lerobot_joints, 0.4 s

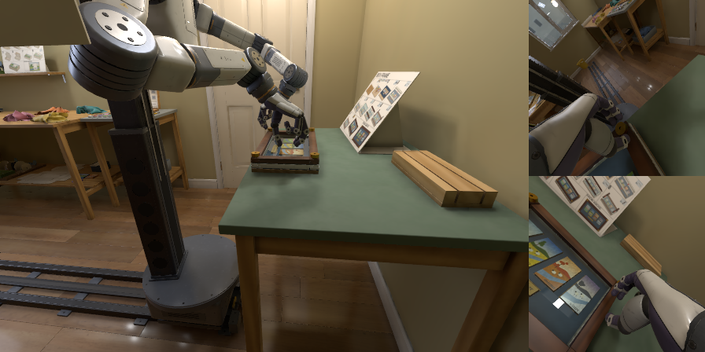R joints 8 55 -45 129 10 -71 63, 405 -225 894, 0 0 -100, 100 -2 0, 32, tips 15 23 124, 23 70 126, 6 70 125, -10 40 66, -21 39 59. L joints 68 25 -102 89 96 -95 -135, 385 132 868, 0 1 -100, 94 -35 -1, 28, tips 19 -25 124, 24 -70 126, 6 -67 125, -10 -42 56, -22 -41 51. Torso joints 809. Base. Camera 302 -887 1078, 4 92 -40, 100 -6 -3
{"right_j1.pos": 8.2, "right_j2.pos": 55.2, "right_j3.pos": -45.1, "right_j4.pos": 129.3, "right_j5.pos": 9.9, "right_j6.pos": -70.9, "right_j7.pos": 63.3, "right_grip.pos": 34, "right_thumb_x.pos": 15.0, "right_thumb_y.pos": 22.9, "right_thumb_z.pos": 124.5, "right_index_x.pos": 23.2, "right_index_y.pos": 70.0, "right_index_z.pos": 125.5, "right_middle_x.pos": 6.3, "right_middle_y.pos": 70.5, "right_middle_z.pos": 125.2, "right_ring_x.pos": -9.7, "right_ring_y.pos": 40.4, "right_ring_z.pos": 65.5, "right_little_x.pos": -21.4, "right_little_y.pos": 38.6, "right_little_z.pos": 59.4, "left_j1.pos": 67.7, "left_j2.pos": 25.1, "left_j3.pos": -102.5, "left_j4.pos": 89.0, "left_j5.pos": 96.2, "left_j6.pos": -94.6, "left_j7.pos": -134.6, "left_grip.pos": 29, "left_thumb_x.pos": 19.4, "left_thumb_y.pos": -25.2, "left_thumb_z.pos": 124.3, "left_index_x.pos": 23.5, "left_index_y.pos": -69.9, "left_index_z.pos": 126.2, "left_middle_x.pos": 5.6, "left_middle_y.pos": -67.1, "left_middle_z.pos": 125.0, "left_ring_x.pos": -10.1, "left_ring_y.pos": -41.9, "left_ring_z.pos": 56.4, "left_little_x.pos": -22.2, "left_little_y.pos": -41.3, "left_little_z.pos": 51.0, "t1.pos": 808.7, "forward.pos": 0.0, "left.pos": 0.0, "turn_left.pos": 0.0}

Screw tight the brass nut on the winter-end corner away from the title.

{"right_j1.pos": 17.3, "right_j2.pos": 63.1, "right_j3.pos": -50.0, "right_j4.pos": 121.7, "right_j5.pos": 31.4, "right_j6.pos": -48.2, "right_j7.pos": 35.1, "right_grip.pos": 34, "right_thumb_x.pos": 15.2, "right_thumb_y.pos": 22.8, "right_thumb_z.pos": 124.7, "right_index_x.pos": 23.2, "right_index_y.pos": 69.7, "right_index_z.pos": 125.2, "right_middle_x.pos": 6.3, "right_middle_y.pos": 70.4, "right_middle_z.pos": 125.3, "right_ring_x.pos": -9.7, "right_ring_y.pos": 40.4, "right_ring_z.pos": 64.9, "right_little_x.pos": -21.2, "right_little_y.pos": 38.5, "right_little_z.pos": 59.5, "left_j1.pos": 70.5, "left_j2.pos": 21.5, "left_j3.pos": -100.3, "left_j4.pos": 78.8, "left_j5.pos": 100.5, "left_j6.pos": -97.0, "left_j7.pos": -137.0, "left_grip.pos": 35, "left_thumb_x.pos": 15.5, "left_thumb_y.pos": -22.5, "left_thumb_z.pos": 124.2, "left_index_x.pos": 23.5, "left_index_y.pos": -71.7, "left_index_z.pos": 125.1, "left_middle_x.pos": 5.8, "left_middle_y.pos": -71.5, "left_middle_z.pos": 125.0, "left_ring_x.pos": -10.1, "left_ring_y.pos": -40.7, "left_ring_z.pos": 64.1, "left_little_x.pos": -21.2, "left_little_y.pos": -38.8, "left_little_z.pos": 55.6, "t1.pos": 808.7, "forward.pos": 0.1, "left.pos": 0.0, "turn_left.pos": 0.0}
